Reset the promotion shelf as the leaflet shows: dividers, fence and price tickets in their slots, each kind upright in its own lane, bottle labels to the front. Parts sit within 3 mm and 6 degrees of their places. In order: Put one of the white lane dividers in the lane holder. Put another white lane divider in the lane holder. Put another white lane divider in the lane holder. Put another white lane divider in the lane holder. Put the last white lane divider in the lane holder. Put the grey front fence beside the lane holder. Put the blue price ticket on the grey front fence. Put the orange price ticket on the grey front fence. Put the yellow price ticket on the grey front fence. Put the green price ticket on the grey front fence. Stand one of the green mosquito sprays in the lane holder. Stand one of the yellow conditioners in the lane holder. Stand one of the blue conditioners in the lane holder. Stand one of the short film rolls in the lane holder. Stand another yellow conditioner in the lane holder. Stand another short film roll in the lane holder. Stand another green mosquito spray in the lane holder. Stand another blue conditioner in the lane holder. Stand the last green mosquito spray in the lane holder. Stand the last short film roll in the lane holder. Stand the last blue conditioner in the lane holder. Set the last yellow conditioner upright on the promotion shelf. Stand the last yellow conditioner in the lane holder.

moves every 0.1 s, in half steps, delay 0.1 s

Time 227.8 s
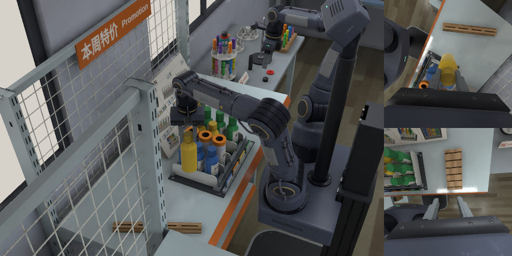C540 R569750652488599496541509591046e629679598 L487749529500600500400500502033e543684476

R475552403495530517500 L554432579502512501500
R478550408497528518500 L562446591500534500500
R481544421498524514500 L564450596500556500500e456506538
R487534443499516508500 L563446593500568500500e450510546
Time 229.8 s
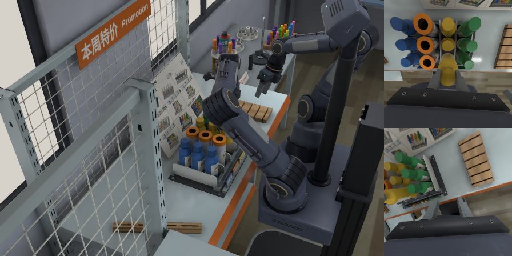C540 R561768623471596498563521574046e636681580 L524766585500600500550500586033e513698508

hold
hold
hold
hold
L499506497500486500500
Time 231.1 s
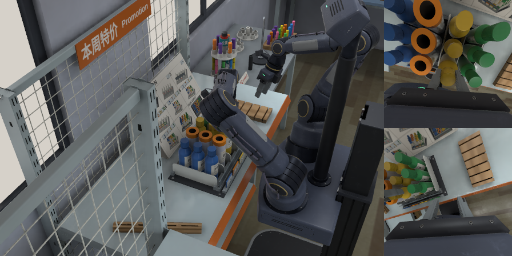C540 R561768623471596498563521574046e636681580 L523782585500600499526501597033e511700511

L503530497500500500512
L502514496
hold
hold
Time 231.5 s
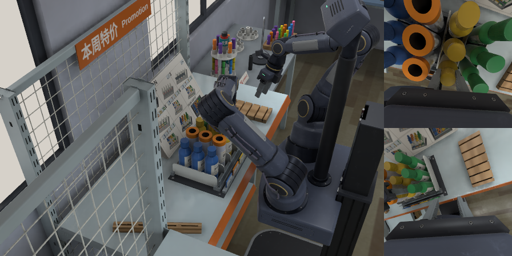C540 R561768623471596498563521574046e636681580 L523787585500600499526500597033e510702513

L501500498
hold
hold
hold
L503470499
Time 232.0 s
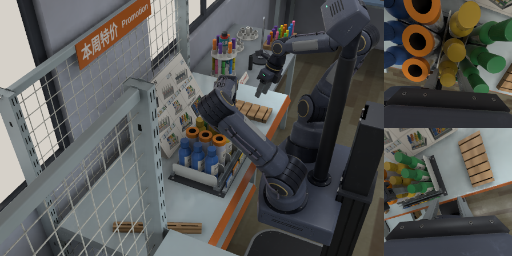C540 R561768623471596498563521574046e636681580 L523787585500600499526501597045e510702513

L501440498
L496418488500502500500e516478468
L488408471500504500500e517476453
L477428447500506500500e521476435
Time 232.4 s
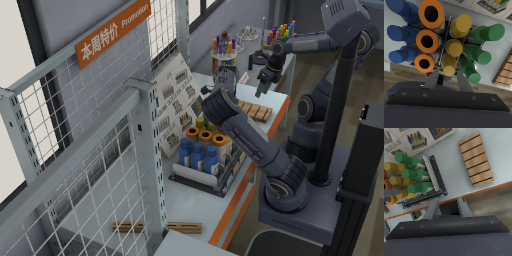C540 R561768623471596498563521574046e636681580 L522774583500600499527500596045e512698509

L466454425500506500500e525478419
L457482406500506500500e530482408
L449502394500508500500
L448512390500510500500
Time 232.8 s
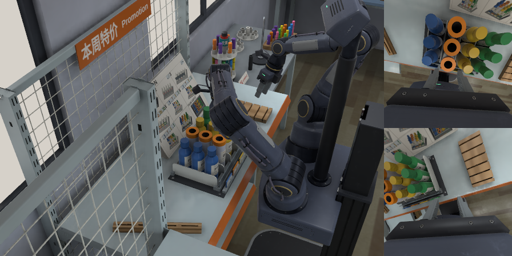C540 R561768623471596498563521574046e636681580 L513766566500600500532500595045e518693492

L447516387498508499500
L448516390498508499500
L448516392500508500500
L447518389499508502500e560486460
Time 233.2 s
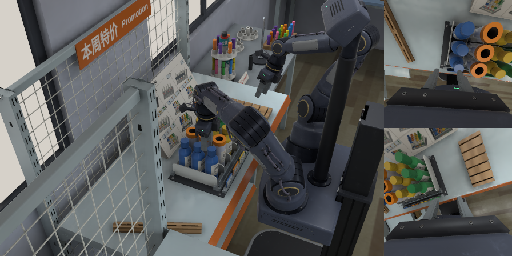C540 R561768623471596498563521574046e636681580 L501769542501600500538500592045e530689475

L448518390499510502500
L451518395500508500500
L457516406500506500500
L465514427497504501500
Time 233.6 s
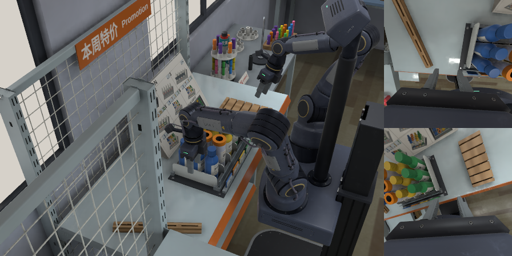C540 R561768623471596498563521574046e636681580 L490773518501600501543499590045e542687468

L477512451497502501500
L490506478
L499500493
hold
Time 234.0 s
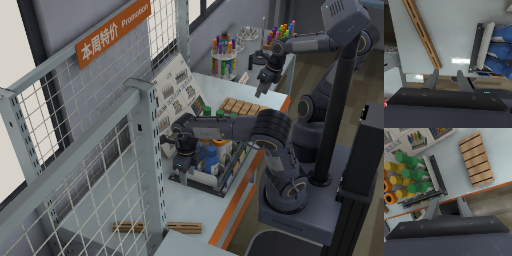C540 R561768623471596498563521574046e636681580 L486776509501600500545500589045e544686468

hold
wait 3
L501498503
hold
hold
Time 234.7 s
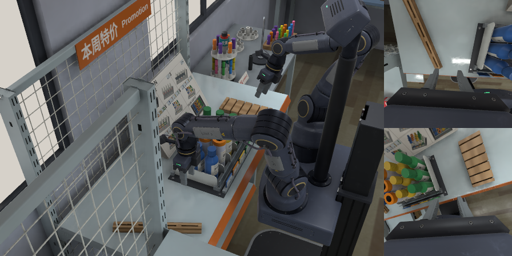C540 R561768623471596498563521575046e636681580 L486776509500600500545500589045e544686468

hold
hold
hold
hold
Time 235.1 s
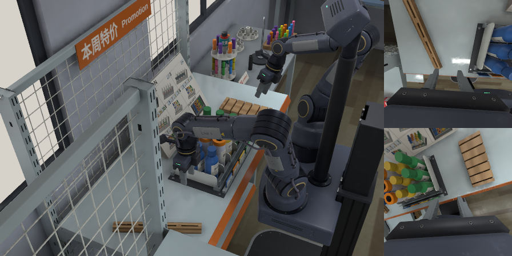C540 R561768623471596498563521575046e636681580 L486776509500600500545500589045e544686468

hold
hold
hold
hold
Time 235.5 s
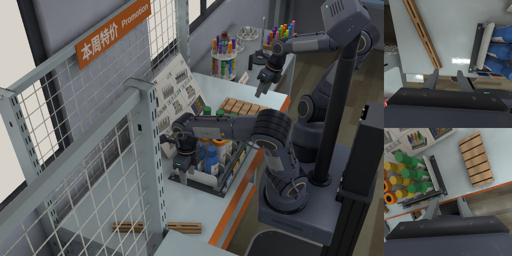C540 R561768623471596498563521574046e636681580 L486776509500600500545500589045e544686468

done
